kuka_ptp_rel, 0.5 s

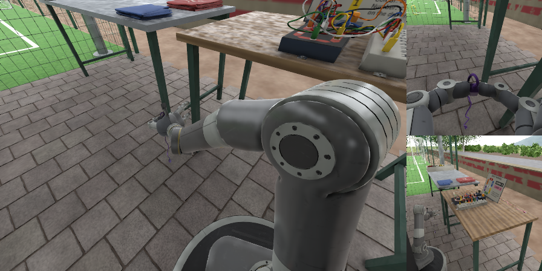R joints -33 17 21 122 29 -36 78, 517 531 504, 67 67 -31, 71 -70 3, 7, tips 0 -17 157, 30 125 157, 0 14 160, -30 119 162. Torso joints 104. Base. Head 17 46. Camera 17 181 975, 67 21 -72, 30 -96 0

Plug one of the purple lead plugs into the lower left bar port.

PTP_REL {A1 -0.22, A2 -0.05, A3 -0.30, A4 0.05, A5 -0.17, A6 0.02, A7 0.21}
GRIP(0.0)
SET_torso({t1 41.1})
